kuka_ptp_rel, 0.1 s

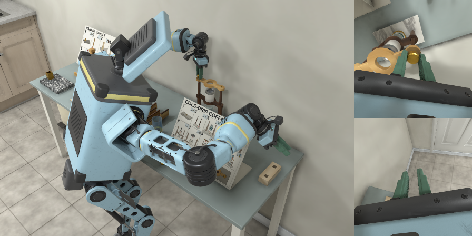R joints 145 73 -118 108 -130 80 81, 551 -532 350, 56 -53 -64, -69 -72 0, 19. L joints 117 33 -83 81 -87 100 -140, 568 201 291, 0 0 -100, 16 99 0, 25. Torso joints 443. Base. Camera -181 -1178 1207, 32 72 -61, 91 -42 -3

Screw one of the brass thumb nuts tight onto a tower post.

L: PTP_REL {A1 -0.09, A2 0.00, A3 0.15, A4 0.24, A5 -0.29, A6 0.25, A7 -8.97}
L: GRIP(35.2)
